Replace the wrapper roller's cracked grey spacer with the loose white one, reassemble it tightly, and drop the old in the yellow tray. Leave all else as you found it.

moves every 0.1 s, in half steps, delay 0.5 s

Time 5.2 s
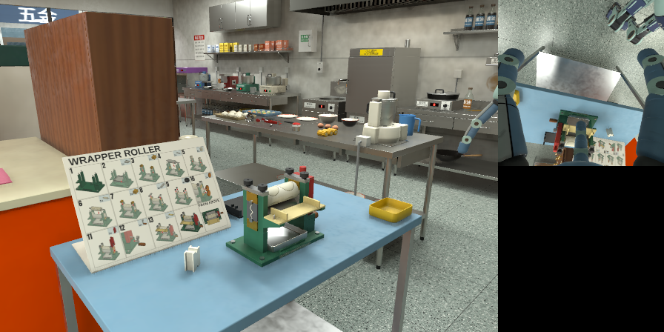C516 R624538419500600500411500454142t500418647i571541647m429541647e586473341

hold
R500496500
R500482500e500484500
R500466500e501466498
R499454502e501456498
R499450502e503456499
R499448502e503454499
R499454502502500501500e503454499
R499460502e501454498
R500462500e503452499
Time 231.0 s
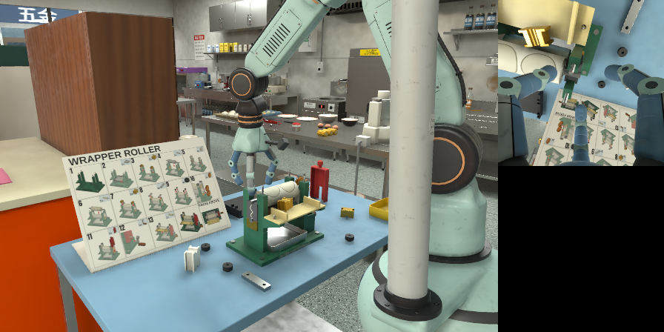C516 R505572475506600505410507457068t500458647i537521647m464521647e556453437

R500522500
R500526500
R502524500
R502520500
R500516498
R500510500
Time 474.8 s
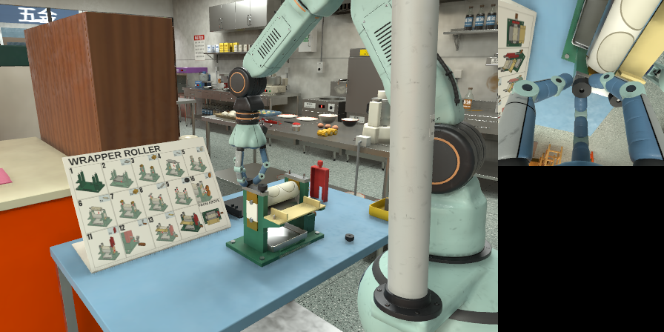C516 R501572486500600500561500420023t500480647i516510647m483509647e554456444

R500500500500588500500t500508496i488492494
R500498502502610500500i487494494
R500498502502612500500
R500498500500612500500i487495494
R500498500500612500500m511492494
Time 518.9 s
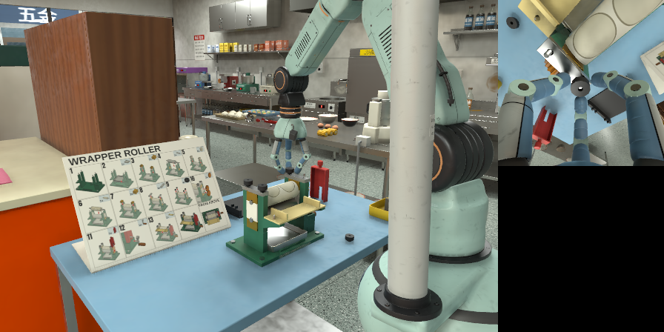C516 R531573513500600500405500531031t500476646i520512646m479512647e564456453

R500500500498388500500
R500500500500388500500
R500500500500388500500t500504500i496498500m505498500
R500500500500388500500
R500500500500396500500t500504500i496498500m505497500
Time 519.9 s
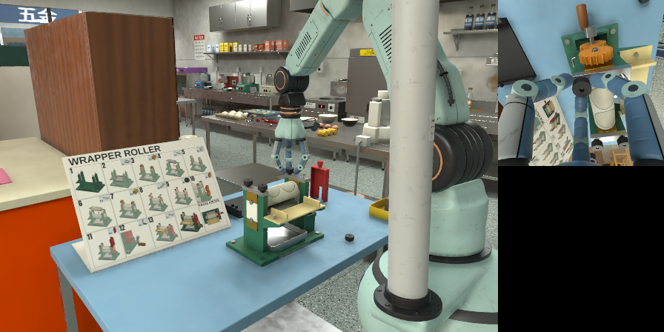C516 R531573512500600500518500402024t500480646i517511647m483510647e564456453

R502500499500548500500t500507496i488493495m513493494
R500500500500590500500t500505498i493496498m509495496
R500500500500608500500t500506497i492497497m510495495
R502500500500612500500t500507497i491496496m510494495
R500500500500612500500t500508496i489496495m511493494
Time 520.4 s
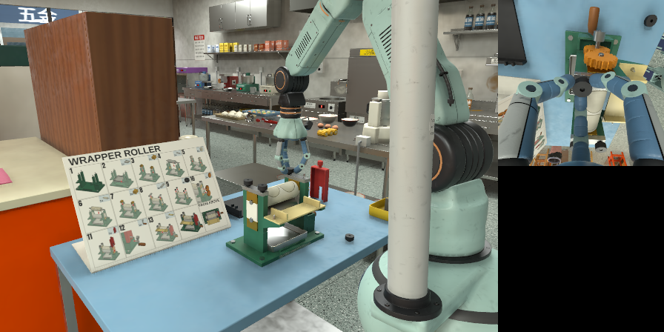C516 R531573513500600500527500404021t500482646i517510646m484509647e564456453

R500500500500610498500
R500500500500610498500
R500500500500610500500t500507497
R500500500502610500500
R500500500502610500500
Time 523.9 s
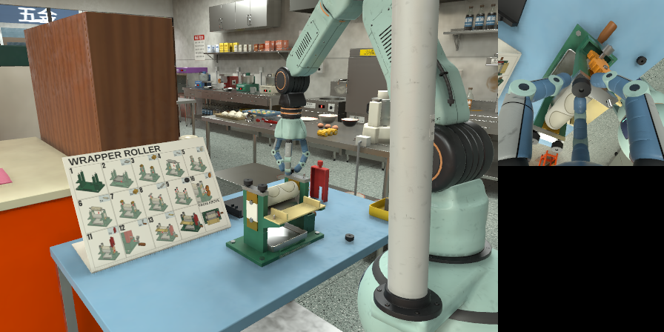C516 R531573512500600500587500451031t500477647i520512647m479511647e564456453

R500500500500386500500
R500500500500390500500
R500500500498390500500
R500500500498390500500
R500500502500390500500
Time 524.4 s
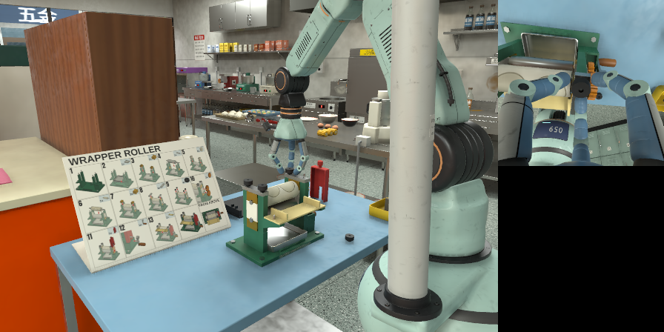C516 R531573512500600500586500551032t500476647i521512647m480512647e564456453

R500500500500390500500
R500500500500390500500
R500500500498390500500
R502500500498388500500
R500500500500388500500
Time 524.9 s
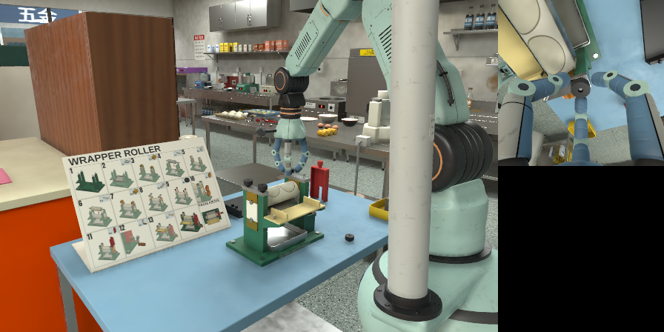C516 R531573513500600500500500600032t500476647i521512647m480512647e564457453

R500500500500390500500
R500500500500390500500
R500500500500390500500
R500500500500388500500
R500500500500390500500
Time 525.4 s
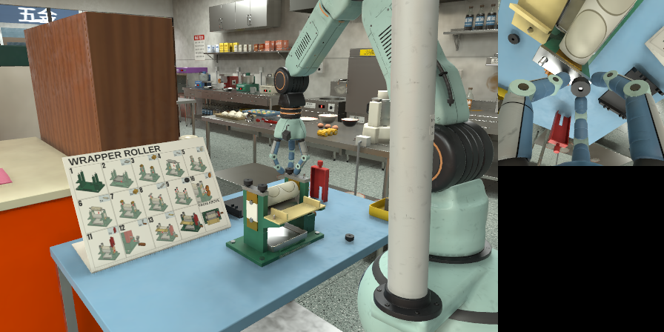C516 R531573513500600500413500550032t500476647i521512647m480512647e564456453

R500500500500388500500
R500500500500388500500
R500500500500388500500
R500500500500390500500t500505500i495498500m504497500
R500500500500390500500
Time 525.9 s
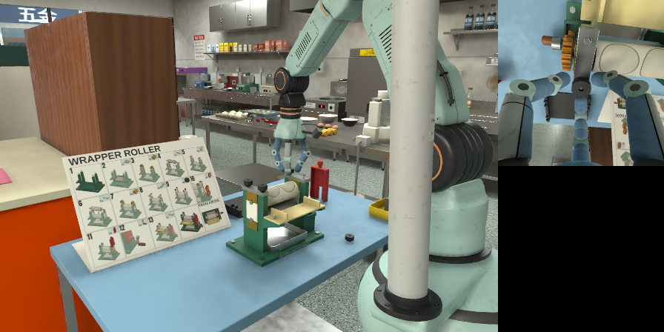C516 R531573512500600500413500451032t500476647i521512647m480512647e564456453

R500500500500394500500t500505500i495497500m505497500
R500500500500436500500t500505500i495497500m505498500
R500500500500476500500t500505500i500499500m501500500
Rt500503500
Rt500503498i494496497m507497497
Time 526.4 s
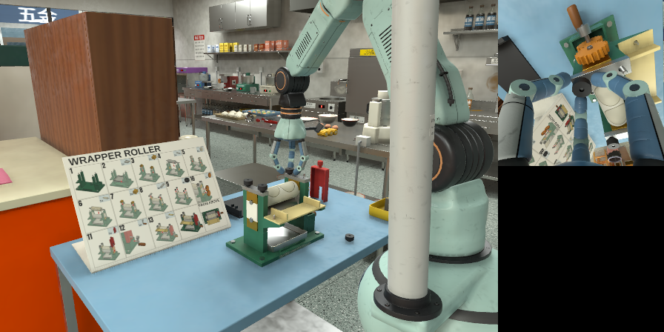C516 R531573512500600500500500400026t500479647i518511647m482510647e564456453

R500500500500508500500t500506496i489493494m512495494
R500500500500544500500t500510494i483490491m517492491
R500500500500584500500t500512494i482489490m518491490
R500498500500602498500
R500498500500606498500i481491490
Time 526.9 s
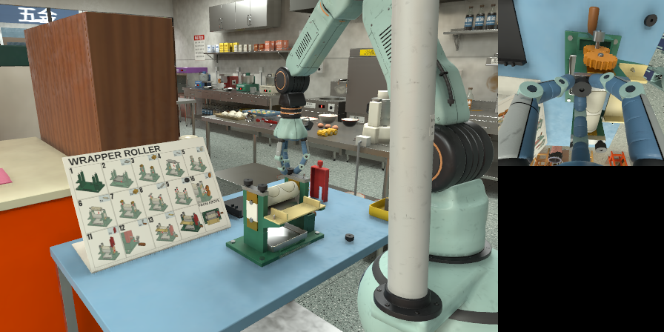C516 R531573513500600500528500404022t500483647i517511647m483509647e564456453

R500498500500606500500m516491491
R500498500502608500500
R500498500502606500500
R500498500500606500500
R500498500500604500500
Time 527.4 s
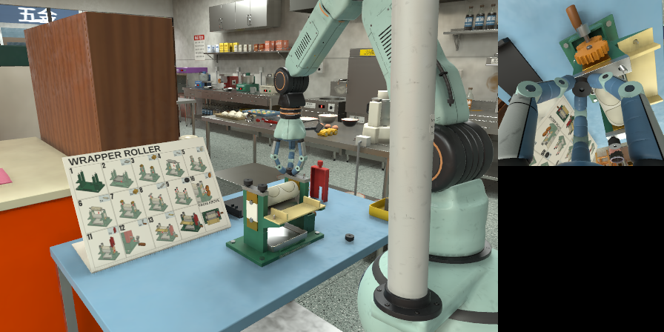C516 R531573513501600500458500409019t500483646i516509647m485508646e564457453

R500498500500604500500
R498498500500606500500
R498498500500608500500
R498498500502606500500
R498498500502606500500i481493490m516492492
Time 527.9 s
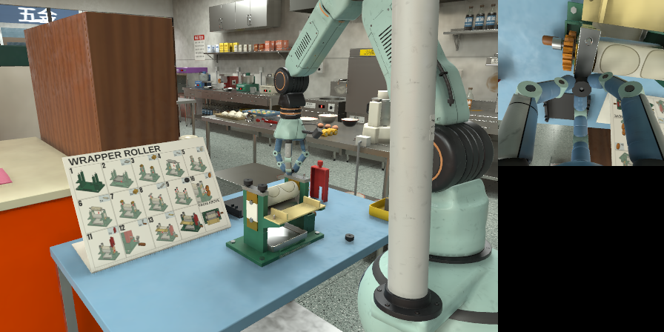C516 R531573513501600500401501486019t500483646i516509647m485508646e564457453

R498498500500606500500
R498498501500606500500
R498498501502606500500
R498498501502606500500
R498498501500606500500
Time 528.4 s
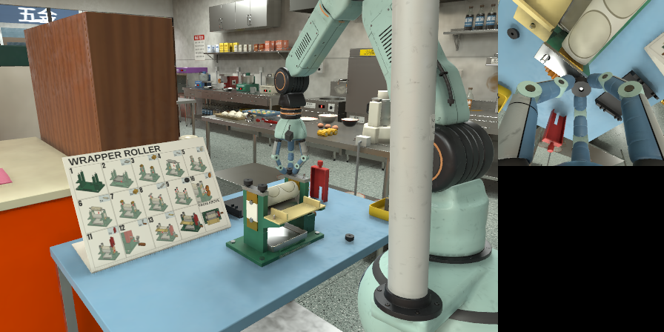C516 R531573512500600500443500582019t500483646i516508647m485508646e564457453

R498498501500608500500
R498498501502606500500t500513494i480494490m515490491
R499498504502606500500
R499498504502606500500
R499498504502598500500
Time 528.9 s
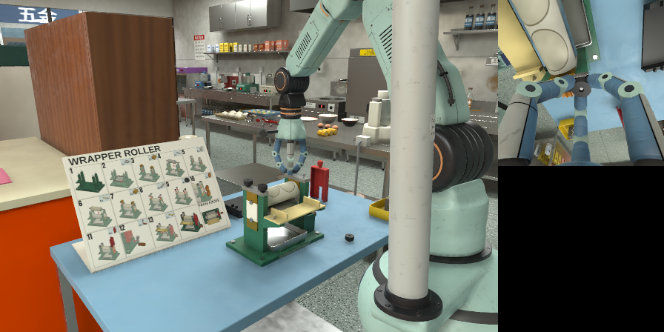C516 R531573512500600499538501593019t500483646i516508647m485508647e564457453

R499498504500564500500
R501498502500524500500i479497490m513486491
R502498500
Rt501512494i480500491m513483490
R502498500500506500500
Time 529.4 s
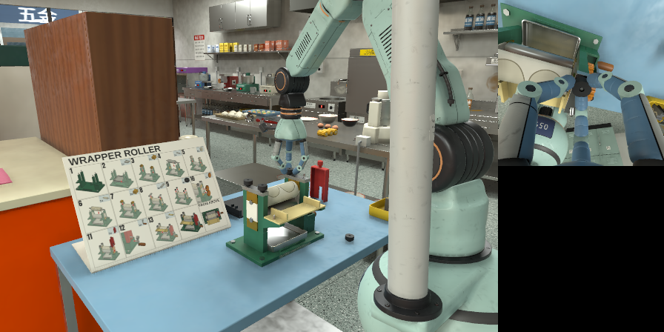C516 R531573512500600500595500531019t500483646i516507647m486510647e564456453

R502498500500538500500t501512494i480501491m513483490
R500498500500574500500
R500498498500590500500t501512494i479503491m512481490
R500498498502594500500
R500498498502594500500t501512494m510478489
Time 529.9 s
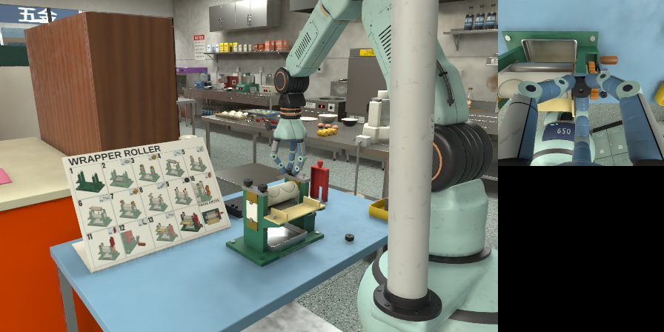C516 R531573513500600500598500519018t500483646i515506646m485511647e564457453

R500498498500588500500
R500498498500556500500
hold
hold
hold
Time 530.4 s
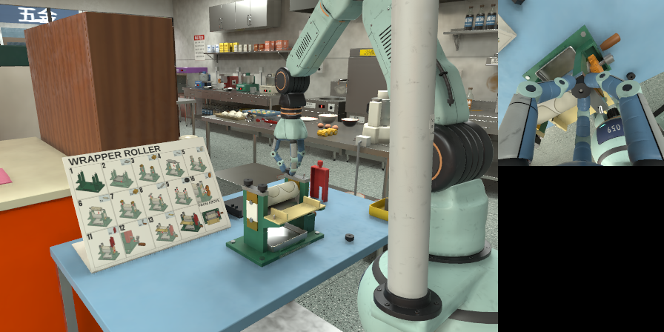C516 R531573513499600501583501444018t500484646i516504646m486513647e564456453

Rt500506497i489500496m507490495
Rt500499500i499500500m501500500
Rt500498500i502502500m498501500
Rt500496500i503504500m495501500
Rt500493500i506507500m492501500
Rt500493500i506508500m492500500
Rt500496500i503507500m495499500
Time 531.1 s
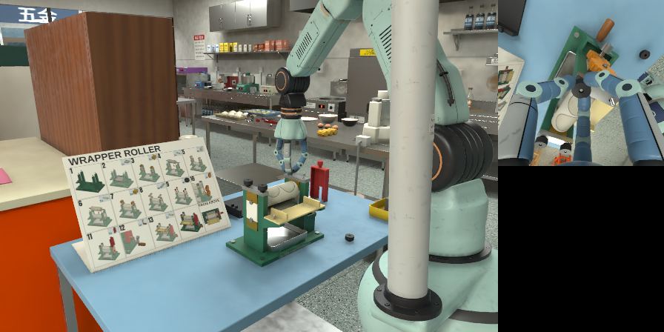C516 R531573513499600501568501426020t500483646i517502646m487514646e564456453

Ri500505500m498498500
hold
hold
R500476500500496500500t500498500i501501500m498500500
R504450499500488500500
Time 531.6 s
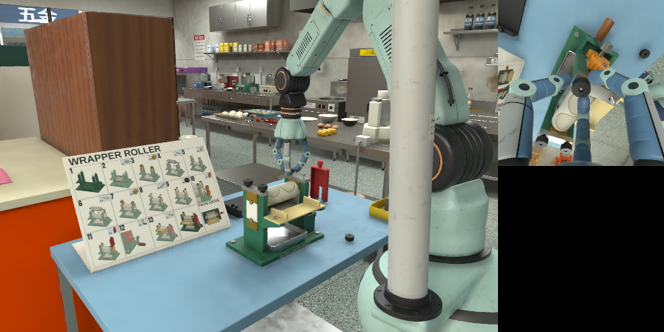C516 R531573512499600501567501426034t500475646i523509646m479515647e565456453

R521442491500472500500
R543450484498452500500
R570470474498428500500
R588492466500412500500
R593506465500404500500
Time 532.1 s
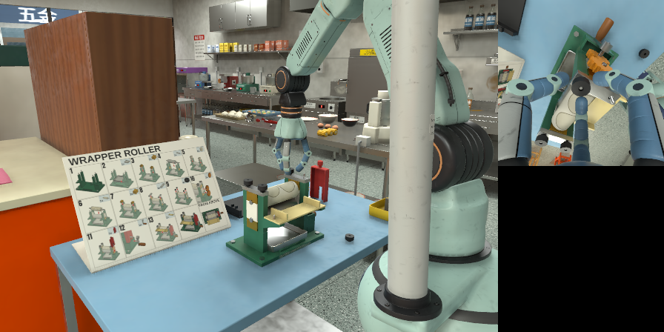C516 R531567512499600501570501429037t500473646i523513646m477514647e566455450

R593514465499400498500
R586526467499398498500
R575538471500398498500
R563552476500398498500
R554566480498398500500
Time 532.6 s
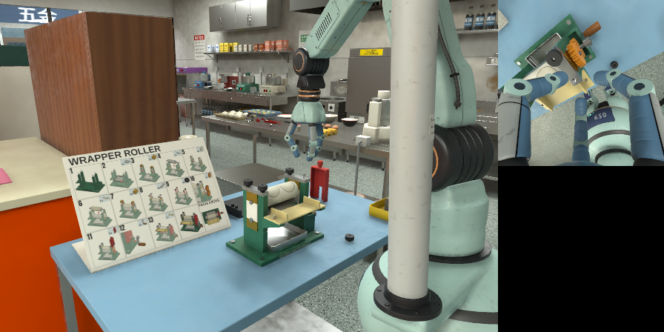C516 R550561505499600501599502488039t500473646i524513646m476514647e576448439

R541578485498398500500
R527588490500398500500
R514594495502400500500
R505602497502400500500
R502600499500408498500
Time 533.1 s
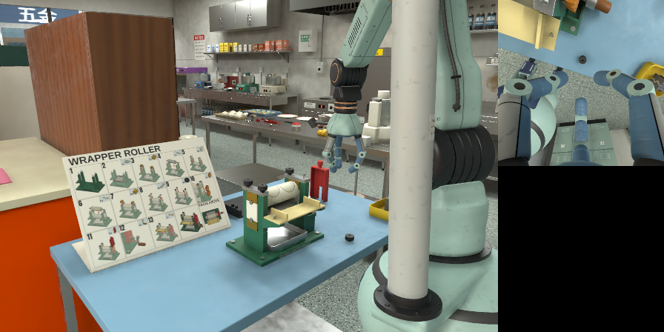C516 R568571498499600500574501567039t500473646i524513646m476514647e580448439

R500594500500420498500
R500576500502440500500
R500554498502462500500
R500526498500482500500
R500508500500494500500
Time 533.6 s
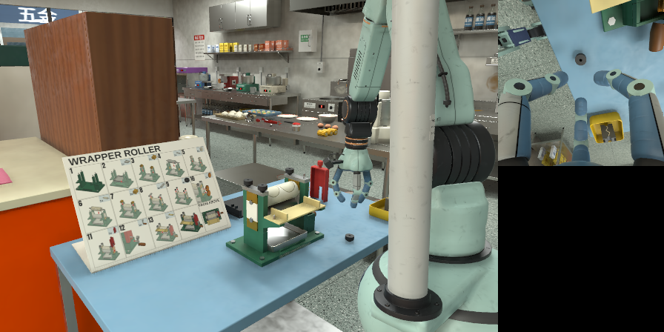C516 R574599496500600499482501598039t500473646i524513646m476514647e577458461

hold
hold
R500516500
R498530500501500502500
R498530500
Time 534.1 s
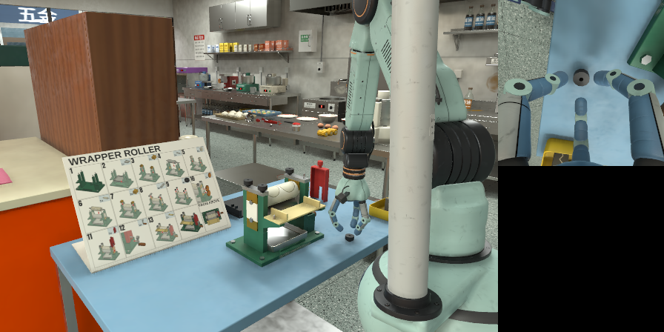C516 R574611496500600499452501588039t500473646i524513646m476514647e575466472

R500522500
R500512500
hold
R500500500
Rt500504500i496498500m504498500
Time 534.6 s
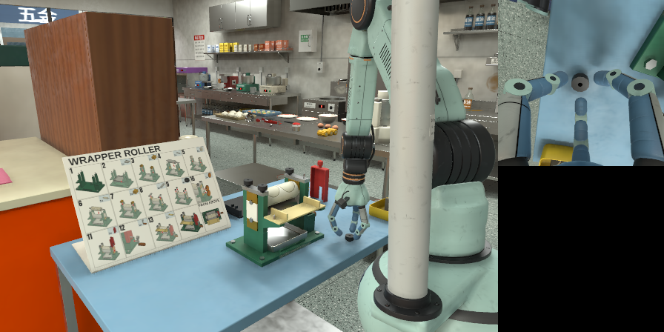C516 R573616496500600500452500588039t500473646i524513646m476514647e574469476

hold
Rm504498500
Rt500504500i496498500m504497500
Rt500504500i496498500m504497500
Rm504497500
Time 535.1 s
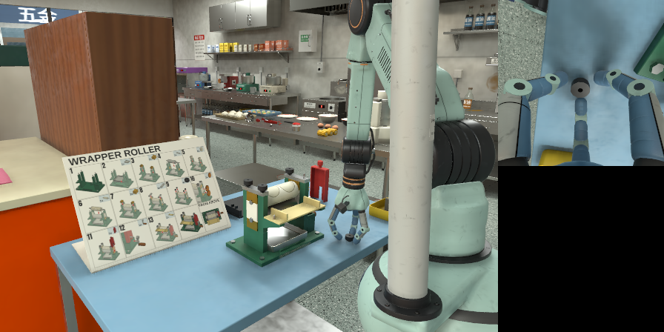C516 R574618496499600500452500588037t500473646i523513646m477513647e574471477

Rt500504500i496498500m505498500
Rt500504500i496498500m505498500
Rt500499500i499499500m500500499
Rt500502499i496498498m505497497
Rt500506497i492495496m509494495
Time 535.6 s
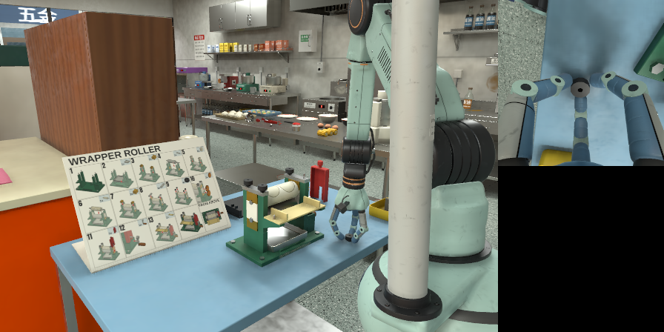C516 R574618496499600500452500588024t500480646i517510646m483510647e574471477

Rt500509496i489494494m512493494
hold
Ri490495495
hold
hold
R500476500500494500500
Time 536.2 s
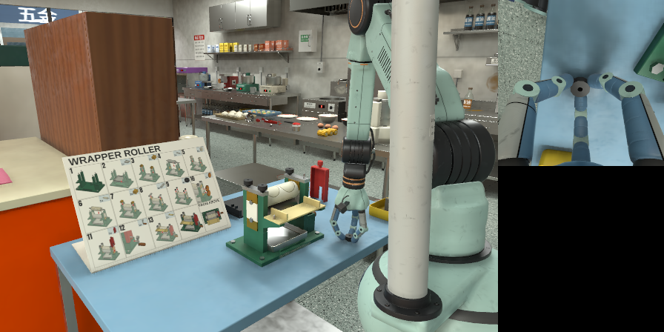C516 R574618496499600500452500588020t500481646i516508646m485508646e574471477

R500448500500484500500
R498420500500464500500
R496406501500444500500
R487400503500430498500
R478398505499420498500
R468400507498414500500
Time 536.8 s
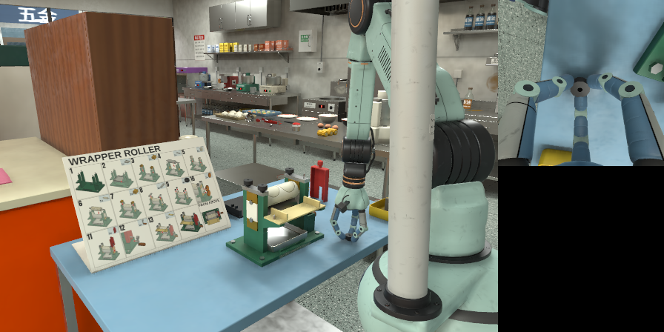C516 R573614496499600500449499586020t500481646i515508646m485508646e575466472

R457406508498410500500
R446408510498406500500
R440414510498406500500
R431418512500408502500
R427426513500414502500
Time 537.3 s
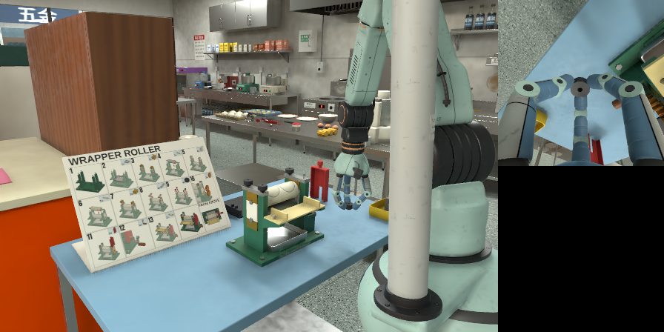C516 R570588497500600500409500542020t500481646i515508646m485508646e577452448

R425442513498426500500m510493495
R431466512498440500500
R446500510498454501500
R463528508500464502500
R483542504500476502500
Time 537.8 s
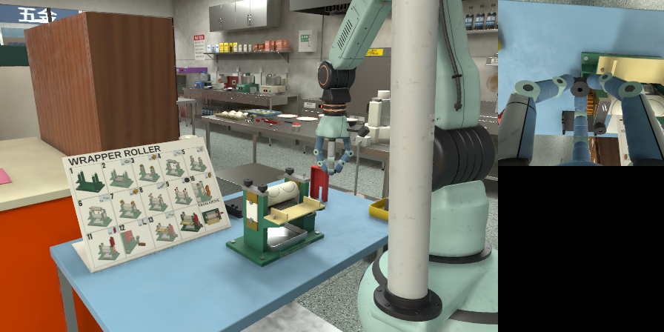C516 R552563500500600500413500452020t500481646i515508646m485508646e577447435

R494540501500486502500
R500524500
hold
R500500500502500500500
R500500500
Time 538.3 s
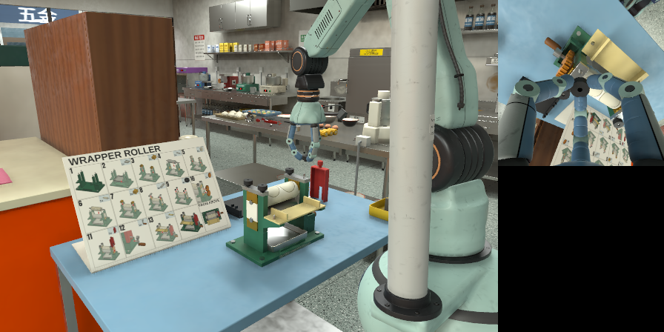C516 R540563502501600499438500422020t500481646i515509646m485508646e572450441

hold
hold
R500502498
R502504499
R502512499
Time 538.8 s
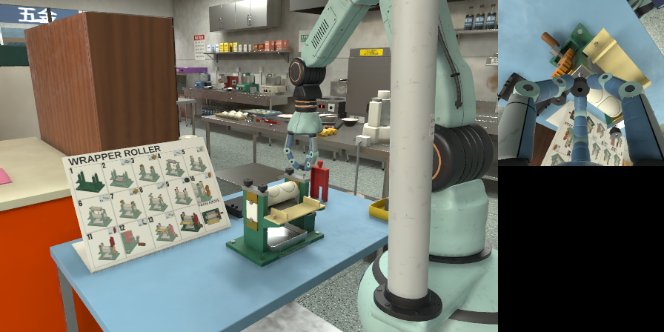C516 R540567502500600500441500419020t500481646i515509646m485508646e571450442

R500520500
R500522500
R500518500
R500512500
R500504500
hold
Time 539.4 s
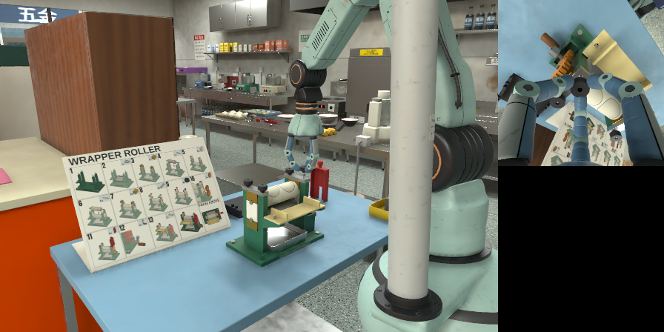C516 R540570502500600500441500419020t500481646i515509646m485508646e571451443

hold
R500500502500546500500
R501500504500592500500
R501500502500608500500
R501500502500610500500
R501500502500612500500
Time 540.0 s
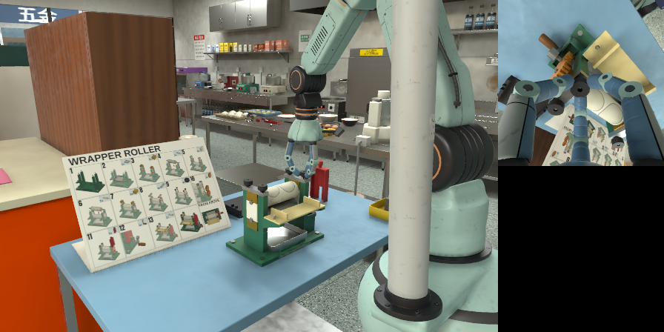C516 R540572501500600500441500419020t500481646i515509646m485508646e570451445

R500500502500610500500m509491495
R500500502500610500500
R502500500500610500500
R502500500500612500500
R502500500500610500500
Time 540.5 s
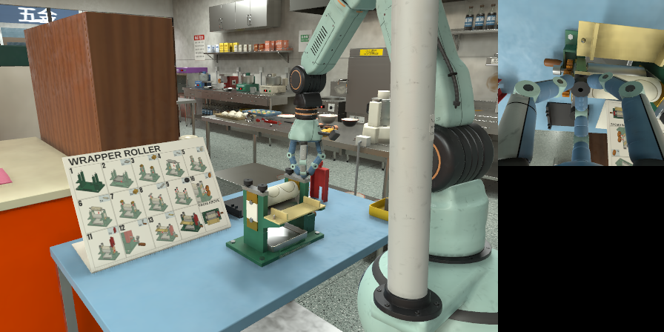C516 R540572502500600500400500491020t500482646i516509646m485509646e570451445

R502500500500612500500
R500500500500610500500
R500500500500610498500
R500500500500610498500
R500500500502610500500
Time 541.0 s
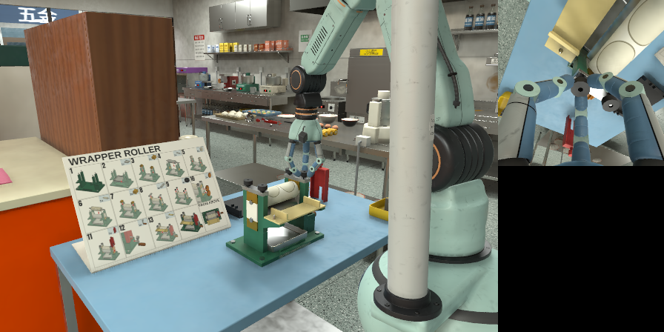C516 R540572502499600500450500587020t500482646i516508646m485509646e570451445

R500500500502610500500
R500500500500608500500
R500500500500610500500
R500500500502610500500
R500500500502612500500
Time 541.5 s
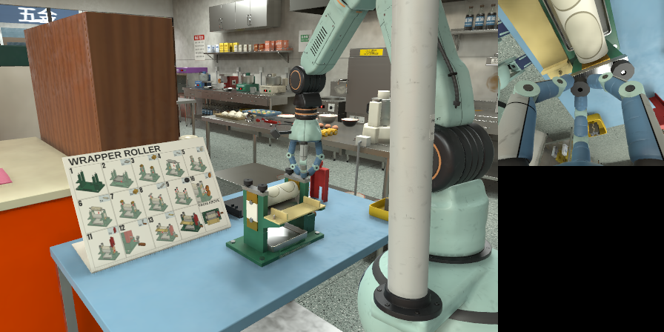C516 R540572502500600500540500592020t500482646i515508646m485508646e570451445

R498500500500610500500
R498500500500610500500t500506497i492497496m507494496
R498500500500610500500t500502499i497499499m502498499
R500500500500602500500t500499500i501500500m499500500
R500500502500566500500t500496500i503501500m497501500
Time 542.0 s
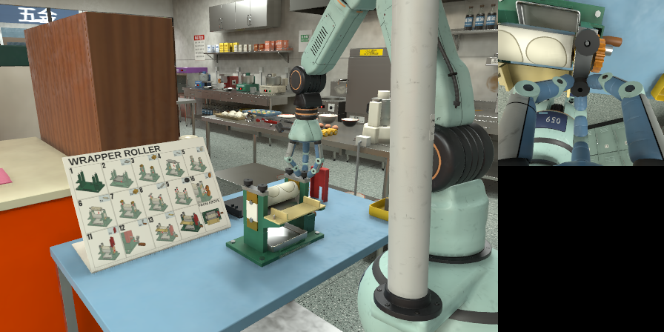C516 R541572502500600500599500513020t500482646i515509646m485508647e570451445

Rt500496500i503502500m497501500
hold
Rt500499500
R500500500500492500500t500501500
R500500498500454500500t500500501i501500500m498501500
